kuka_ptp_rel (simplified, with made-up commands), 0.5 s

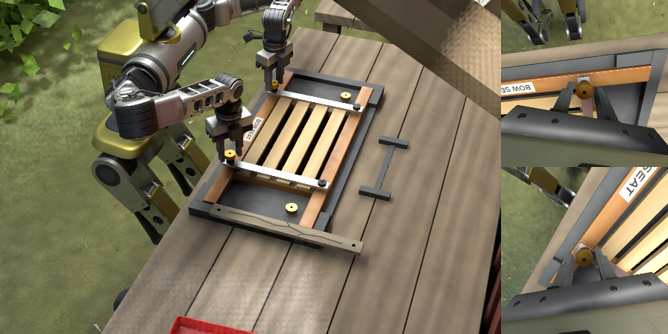R joints 133 50 -122 134 -68 74 115, 303 -176 929, 0 0 -100, 66 75 0, 39. L joints 90 51 -75 134 101 -101 -117, 304 164 929, 0 0 -100, 34 94 0, 39. Torso joints 322. Base. Camera 874 -1475 2130, -28 70 -66, 93 36 -1

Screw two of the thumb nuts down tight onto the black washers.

R: PTP_REL {A1 -5.60, A2 1.83, A3 6.36, A4 -0.08, A5 -1.89, A6 4.09, A7 -57.54}
L: PTP_REL {A1 3.20, A2 0.51, A3 -3.24, A4 0.04, A5 0.74, A6 2.04, A7 59.11}
